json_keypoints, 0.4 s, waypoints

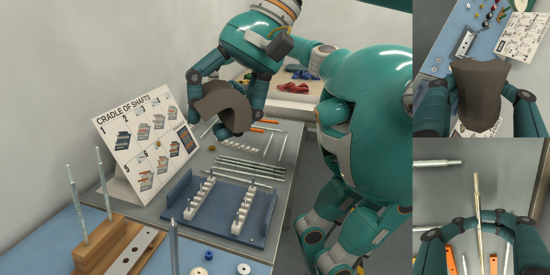R 420 -646 48, 0 -2 -100, -50 -86 1, 3, tips 0 -13 130, 12 6 131, -12 6 131. L 616 407 411, 51 10 -86, 86 -4 51, 25, tips 0 22 146, 12 -20 147, -12 -20 147. Base. Camera 675 750 554, -14 -89 -43, -99 15 1
{"right": {"points": [419.7, -644.6, 168.1, 426.0, -636.7, 47.9, 414.6, -656.3, 48.2], "thumb": [0.0, -13.4, 129.9], "index": [11.5, 6.3, 130.9], "middle": [-11.5, 6.5, 130.8]}, "left": {"points": [554.8, 395.0, 514.3, 635.1, 405.8, 422.9, 596.0, 407.4, 400.0], "thumb": [0.0, 22.3, 145.7], "index": [11.5, -20.4, 147.0], "middle": [-11.5, -19.6, 146.8]}, "base": [0.0, 0.0, 0.000]}

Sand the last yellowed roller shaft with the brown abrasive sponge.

{"right": {"points": [423.3, -645.0, 161.5, 428.7, -638.3, 41.4, 418.6, -655.6, 41.7], "thumb": [0.0, 5.2, 115.5], "index": [11.5, -7.8, 121.8], "middle": [-11.5, -10.5, 116.1]}, "left": {"points": [554.5, 395.2, 514.0, 632.8, 406.2, 421.4, 597.7, 407.6, 400.9], "thumb": [0.0, 20.3, 145.3], "index": [11.5, -18.3, 146.5], "middle": [-11.5, -17.8, 146.3]}}
